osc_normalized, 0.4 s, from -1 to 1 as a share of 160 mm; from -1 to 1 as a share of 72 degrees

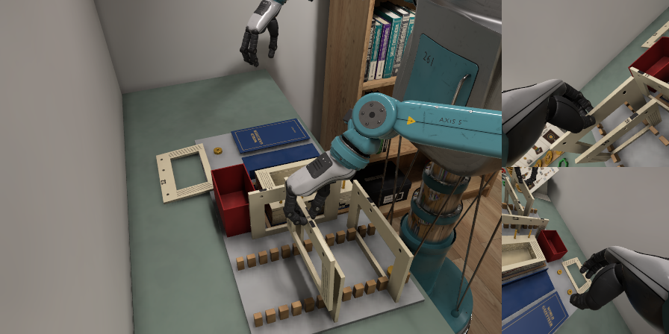R 479 -240 312, 0 0 -100, 91 42 0, 45, tips 15 17 124, 24 77 125, 6 77 126. L 548 241 221, 0 0 -100, -100 1 0, 3, tips 16 -39 124, 24 -56 125, 6 -56 125. Base. Camera 756 698 748, -18 -75 -64, -96 28 -5

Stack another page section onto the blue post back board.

[0.001, 0.021, -0.009, 0.021, 0.007, -0.007, 0.06, 0.000, 0.000, 0.000, 0.000, 0.000, 0.000, 0.000, 0.000, 0.000, -0.001, -0.005, 0.528, 0.000, 0.000, 0.000, 0.99, 0.000, 0.000, 0.000, 0.000, 0.000, 0.000, 0.000, 0.000, 0.000, 0.000, 0.000, 0.000]
